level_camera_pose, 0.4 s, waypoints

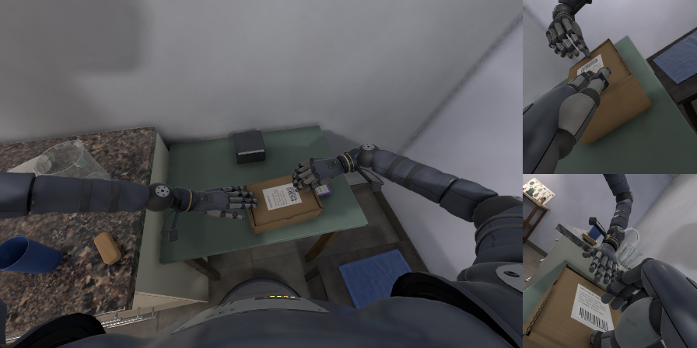R 131 557 322, -62 77 -16, -74 -64 -20, 34, tips 15 16 126, 21 65 125, 4 66 126, -13 66 122, -27 68 109. L -105 610 249, 27 96 1, -93 26 -26, 28, tips 56 -104 74, 27 -144 96, 4 -150 106, -18 -145 98, -40 -123 85. Base. Head -6 56. Camera 669, 0 83 56, 100 0 0
R533639331438577484426436480034t500500500i500500500m500500500r500500500l500500500 L474652312527596501407526474028t500500500i500500500m500500500r500500500l500500500 B500500500 E500500

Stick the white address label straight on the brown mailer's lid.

R543626328438577484426436480096t501465495i500535500m500535500r500531501l500529497 L494651317527596501407526475028t500500501m500497496r500500501 E499500
